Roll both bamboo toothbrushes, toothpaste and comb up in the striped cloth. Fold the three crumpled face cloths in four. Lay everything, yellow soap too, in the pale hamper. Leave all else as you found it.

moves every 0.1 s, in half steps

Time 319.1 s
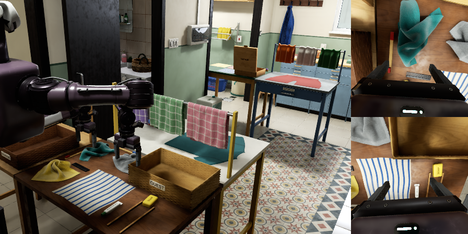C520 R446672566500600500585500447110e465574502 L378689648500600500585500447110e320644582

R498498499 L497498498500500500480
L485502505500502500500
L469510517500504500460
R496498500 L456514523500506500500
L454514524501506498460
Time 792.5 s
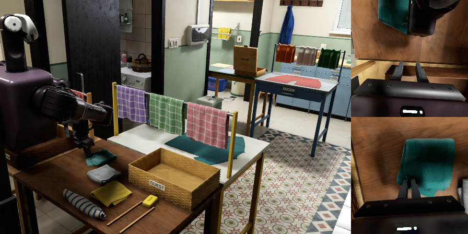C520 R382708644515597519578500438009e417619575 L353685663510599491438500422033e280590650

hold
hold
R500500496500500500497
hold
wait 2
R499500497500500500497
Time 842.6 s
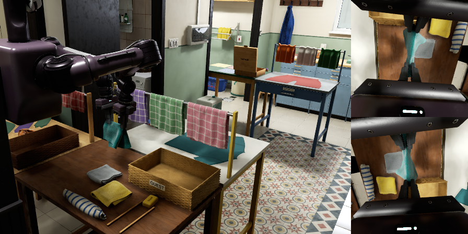C520 R439647605489599508562500579006e472546535 L420647620511599492439500421007e344558642

B501447500
B502444500
B502443500
B501444500
B501446500
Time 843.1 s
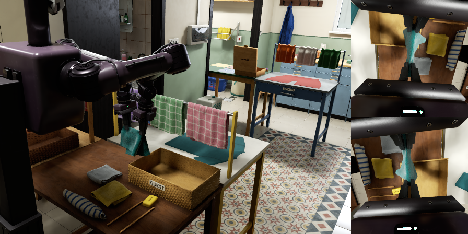C520 R464647586489599509562500579006e497546517 L445647601511599492439500421007e368558624

B501450500
B501456500
B501463500
B501472500
L491500504 B501482500
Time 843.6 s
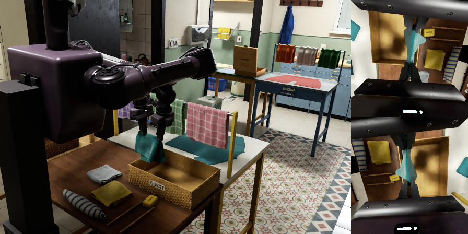C520 R483647571489599509562500579006e515546503 L464647586511599492439500421007e387558610

B500492500
hold
hold
hold
hold
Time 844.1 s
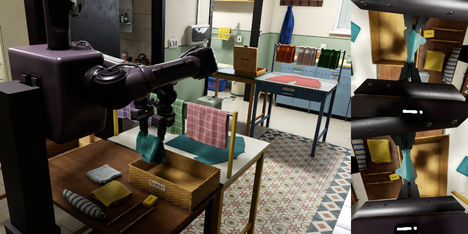C520 R483647571489599509562500579006e517546502 L464647586511599492439500421007e388558609

hold
R502498497
hold
hold
hold
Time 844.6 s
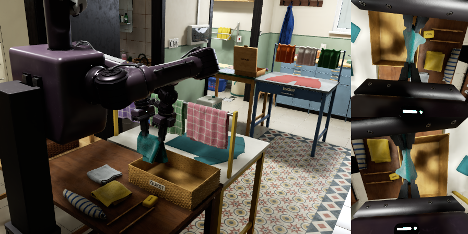C520 R484647571489599509562500579006e517546502 L465647585511599492439500421007e388558609

hold
hold
R504500509 L504498509500500500500
R509500521 L509498521
R511500525500500500500 L510500527500502500500
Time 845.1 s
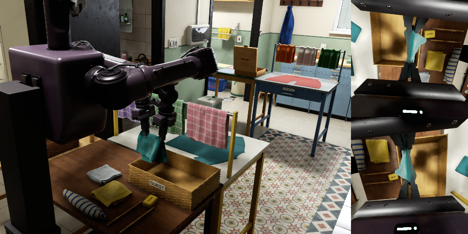C520 R484647573489599509562500579006e516547504 L466647588511599492439500421007e389558609

R509498524 L510500527
R504498514 L505498515
hold
hold
hold
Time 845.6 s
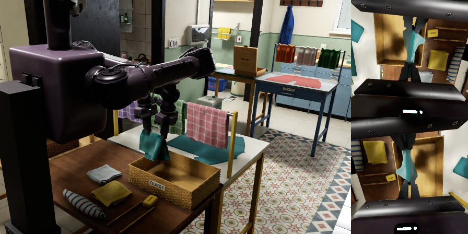C520 R486647577489599508562500578006e515547506 L468647592511599491438500422007e390558608

hold
hold
R497500501
hold
hold
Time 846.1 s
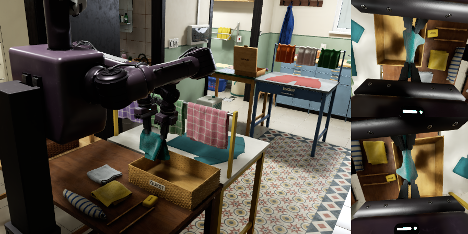C520 R486647577489599509562500578006e515547506 L468647592511599492438500422007e390558608

hold
R498502496 L497502498
R498512499e498514503 L498512499e505514499
R498528499e498530503 L498528499e506530497
R498540499e498542503 L498540499e505542499
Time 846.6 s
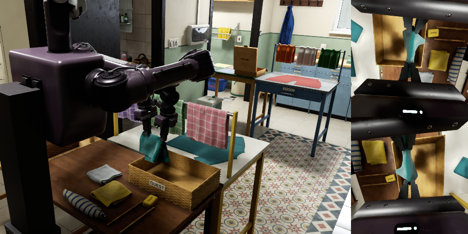C520 R486651577489599509562500578006e515550506 L467651591511599492438500422007e390561608

R498550499e500550504 L498550499e505548499
R499544497e500546504 L498546499e505544499
R499534497e498536503 L499534497e505538499
R499534497e498536503 L498534496e505538499
R497534498e498538503 L498534496e505538499
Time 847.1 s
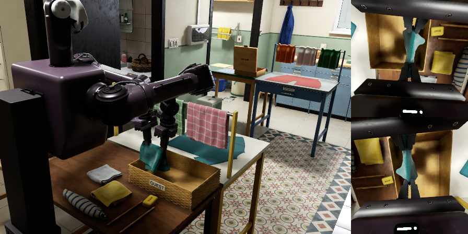C520 R486663577489599509562500578006e515562506 L468663592511599492438500422007e390572608

R498534499e498540503 L497536498e505540499
R498534499e498538503 L498534499e504538498
R498536499e498540503 L498536499e504540498
R497536498e499540502 L498534499e504540498
R498528496e500536500 L498526499e503536499
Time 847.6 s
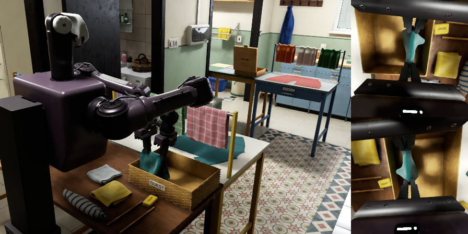C520 R486673577489599509562500578006e515573506 L467673592511599492438500422007e390583608

R499512497e499520502 L498512499e504522498
hold
hold
hold
hold
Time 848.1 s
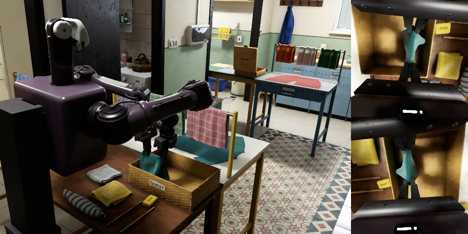C520 R486675577489599509562500578006e515575506 L467675592511599492438500422007e390585608

L497500498
R494504494 L492504493
R488508488 L488508488
R487510486 L486510487
R487512486 L485512486
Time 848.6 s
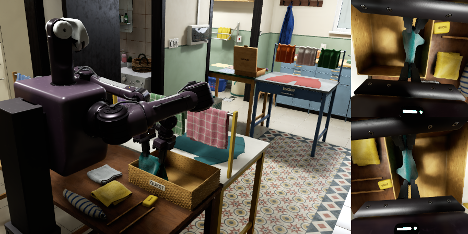C520 R484677575489599509562500578006e515576506 L466677590511599492438500422007e388586609

R486516485 L483518485
R487520486 L485522486
R499516497 L498514499
R510506510 L511506513
R517502519 L514504520
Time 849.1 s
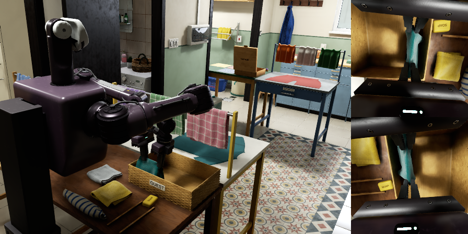C520 R483681574489599509562500578006e515578506 L465681589511599492438500422007e388589609

R516502521 L514504520
R514502520 L514502520
R515502518 L514502520500500500500
R515502518 L514502520
R517504519 L515502518
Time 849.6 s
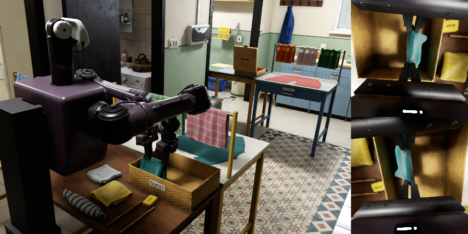C520 R488682580489599508562500578006e513580510 L469682595511599491438500422007e392589608

R517508519 L516506521
R517510522 L516512523
R517512522 L517514522
R516514521e485508521 L517512522
R516512521e480506526 L516512521
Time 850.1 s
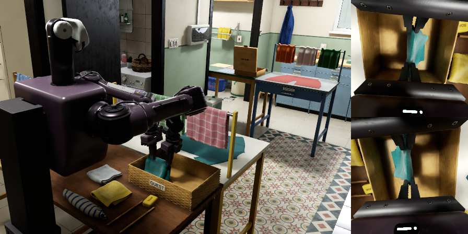C520 R493686587489599508562500578006e510582514 L474685602511599491438500422007e397591605

R517510522 L516512521
R515516518 L515514518
R513518514 L512518516
R513518514 L512520516
R513520514 L512518516
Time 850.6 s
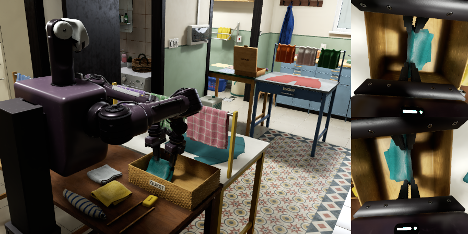C520 R497690592489599508562500578006e506585519 L478690607511599491438500422007e402594602

R513520514 L510518515
R513518514 L510518515
R509516512 L509518512
R507518508 L507518508
R508518507 L505518507
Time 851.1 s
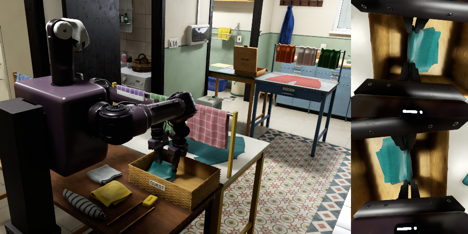C520 R501696597489599508562500579006e502591523 L482696611511599491438500422007e408598598

R508518507 L505518507
R505518507 L504518509
R507516508 L505518507
R506516506 L505516507
R504516505 L502516504
